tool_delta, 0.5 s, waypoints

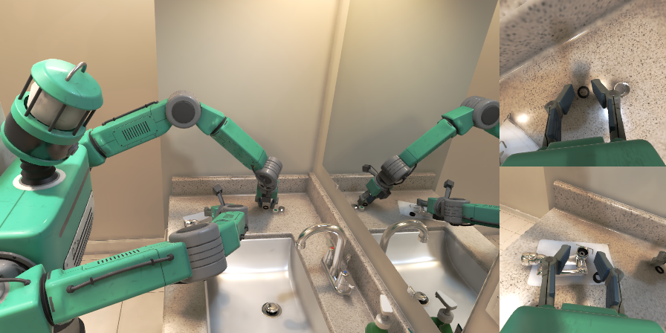R -71 720 1085, -33 43 84, 93 0 36, 42. L 111 761 1201, 5 88 46, 99 0 -12, 31. Base. Camera 1636, 3 45 89, 100 -6 0

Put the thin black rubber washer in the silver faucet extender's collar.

R500500500 L501499502500500500490 B500500500
